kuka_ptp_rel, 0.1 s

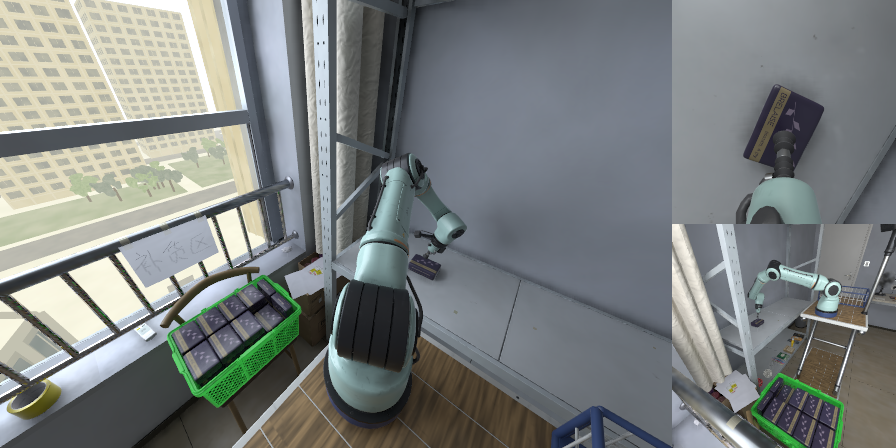R joints 63 71 -33 74 65 55 17, 367 -679 830, 31 0 -95, 64 -74 20, 40. Camera 161 141 1492, 56 -62 -55, -74 -67 0

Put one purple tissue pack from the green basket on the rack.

PTP_REL {A1 1.90, A2 -2.66, A3 1.67, A4 2.58, A5 1.68, A6 1.33, A7 -3.37}
